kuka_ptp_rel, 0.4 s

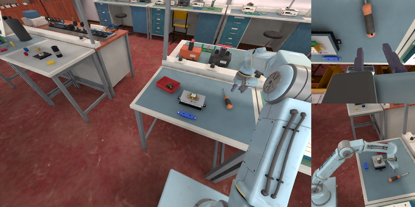R joints -1 41 3 70 -25 82 -33, 670 26 138, 1 1 -100, 23 -97 -1, 42. Torso joints 413. Camera 11 218 599, 60 28 -75, 42 -91 0

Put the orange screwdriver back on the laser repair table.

END
